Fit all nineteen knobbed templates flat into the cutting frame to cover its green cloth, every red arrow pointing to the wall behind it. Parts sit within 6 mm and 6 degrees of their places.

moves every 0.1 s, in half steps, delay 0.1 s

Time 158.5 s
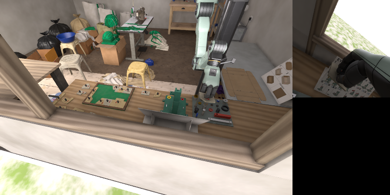C544 R589635395500600500467500406006t519543648i530568650m508568649r487551569e602639486

B506500500
B511500500
B516500500
B521500500
B525500501
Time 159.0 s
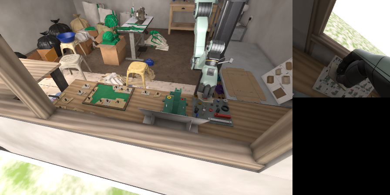C544 R585635396500600500467500406006t519543648i530568650m508568649r487551569e598639487

B530500501
B534500501
B538500500
B542500500
B547500501
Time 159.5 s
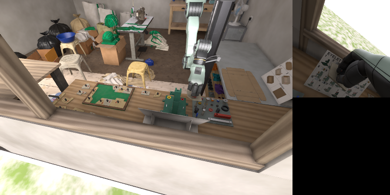C544 R568635400500600500467500406006t519543648i530568650m508568649r487551569e581639491

B550500501
B553500501
B555500500
B558500501
B560500501
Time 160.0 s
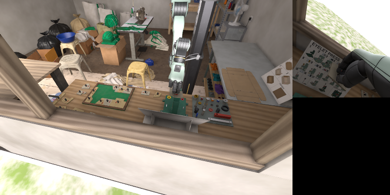C544 R541635407500600500467500405006t519543648i530568650m508568649r487551569e554639497

B562500501
B563500501
B564500501
B565500501
B565500501
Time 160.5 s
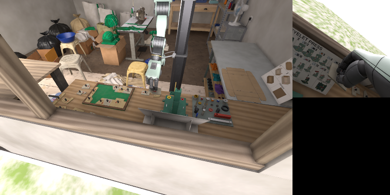C544 R508635415500600500468500405006t519543648i530568650m508568649r487551569e520639505

B565500500
B565500500
B564500501
B563500501
B561500501
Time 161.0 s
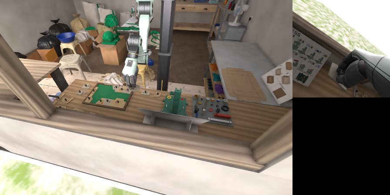C544 R473635423500600500468500405006t519543648i530568650m508568649r487551569e485639513

B559500501
B557500501
B555500501
B552500501
B548500500
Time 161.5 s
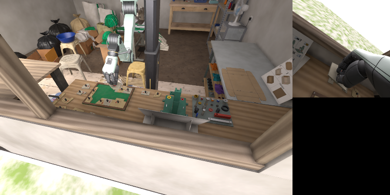C544 R441635430500600500468500405006t519543648i530568650m508568649r487551569e453639521

B544500500
B541500500
B537500501
B533500501
B528500500
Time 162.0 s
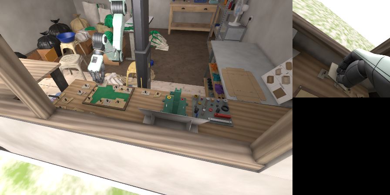C544 R418635436500600500468500405006t519543648i530568650m508568649r487551569e430639526

B524500500
B519500500
B514500500
B509500500
B505500500
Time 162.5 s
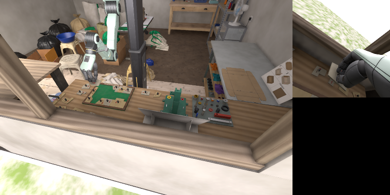C544 R406635438500600500468500405006t519543648i530568650m508568649r487551569e418639529

B501500504
B500500514
B500500527
R502500498 B500500539
B499500548
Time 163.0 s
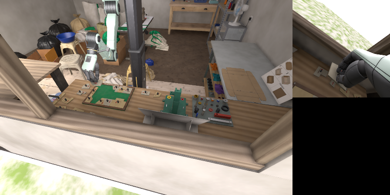C544 R412635437500600500473500404006t519543648i530568650m508568649r487551569e419639528

B500500554
R504498501 B500500557
B500500557
B500500554
B500500548
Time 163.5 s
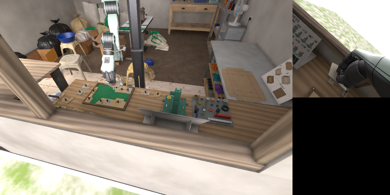C544 R444635434500600500493500400006t519543648i530568650m508568649r487551569e433638524

B500500540
B500500530
R498500502 B500500518
R494500501
hold
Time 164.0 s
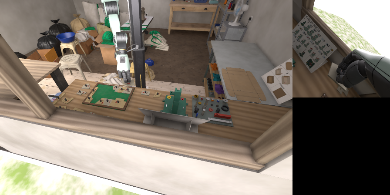C544 R466635435500600500506500400006t519543648i530568650m508568649r487551569e442639523

hold
hold
R502500500
hold
hold
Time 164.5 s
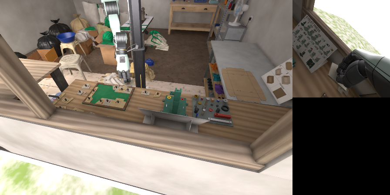C544 R465635435500600500506500400006t519543648i530568650m508568649r487551569e442639523

R482510507500510500500
R465524514500522500500
R445540520500536500500
R428552525500546500500
R417560531500554500500
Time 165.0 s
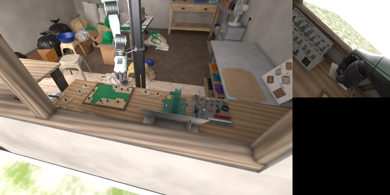C544 R458640438500600500490500400006t519543648i530568650m508568649r487551569e440643528

R408566534500562502500
R406568533500564502500
R406568533502564502500
R406568535502564502500
R406570535502566502500
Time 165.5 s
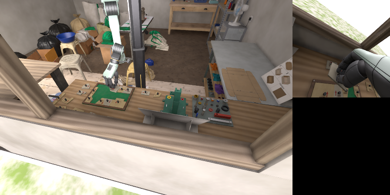C544 R433658447501600500438500422006t519543648i530568650m508568649r487551569e434652541

R406570535500566502500
R406568533500566502500
R406568533502568502500
R404568535502568502500
R404568533502568502500
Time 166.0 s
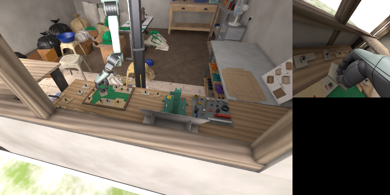C544 R407678456501600500403501474006t519543648i530568650m508568649r487551569e428655547

R408568534502566502500
R417566531500560502500
R428564527500552500500
R450560517500536500500
R472554509502520502500
